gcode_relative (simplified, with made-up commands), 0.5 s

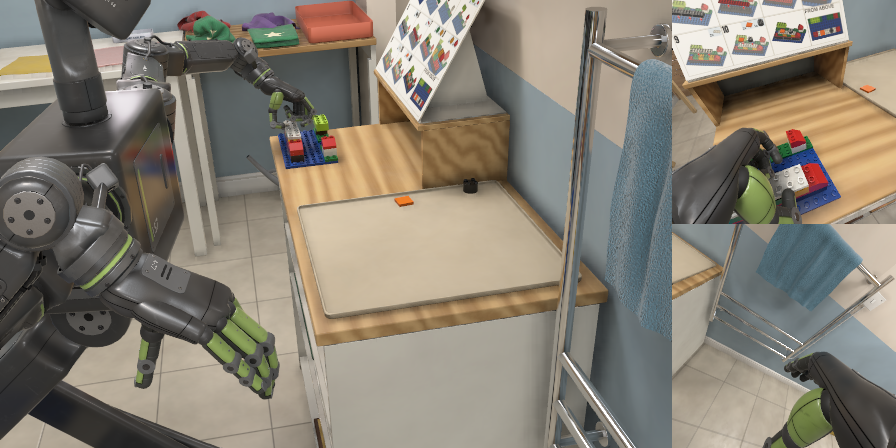R 240 -439 243, 0 0 -100, 100 0 0, 96, tips 15 -12 123, 21 106 124, 4 106 125, -13 107 122, -28 104 102. L 253 680 69, 5 -44 -90, -99 -16 2, 21, tips 17 -22 107, 17 -72 108, 6 -44 74, -10 -41 64, -22 -40 58. Base. Camera 391 -976 679, -3 88 -47, 100 0 -6

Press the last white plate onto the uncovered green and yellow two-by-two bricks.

T2 G91 G1 X-0.6 Y3.4 Z-2.3 A12.6 B1.4 C-0.6 S1.2
T2 M100 (thumb) 1.0 -11.9 -1.0
T2 M100 (index) 2.1 15.5 0.3
T2 M100 (ring) 0.0 1.0 1.5
T2 M100 (little) 1.1 1.0 0.6
